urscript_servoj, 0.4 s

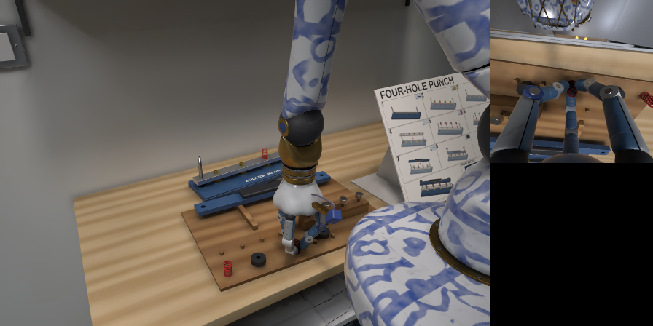R joints -35 32 -10 139 28 11 -66, 331 129 32, 1 0 -100, 42 91 0, 11, tips 0 -13 146, 13 7 146, -11 6 147. Torso joints 569. Base. Camera -121 462 488, 80 -40 -44, -46 -89 -4
servoj([-0.6071, 0.5616, -0.1699, 2.4186, 0.4891, 0.1833, -1.1538])
rq_move(235)
set_thumb([0.000, -0.013, 0.146])
set_index([0.013, 0.007, 0.146])
set_middle([-0.011, 0.006, 0.147])
set_torso([0.569])
set_base([0.000, 0.000, 0.0000])

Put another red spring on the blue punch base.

servoj([-0.6359, 0.5305, -0.2034, 2.4208, 0.4735, 0.2164, -1.1386])
rq_move(255)
set_thumb([0.000, -0.003, 0.141])
set_index([0.000, 0.000, 0.139])
set_middle([0.003, -0.001, 0.138])
set_base([0.000, 0.000, 0.0001])
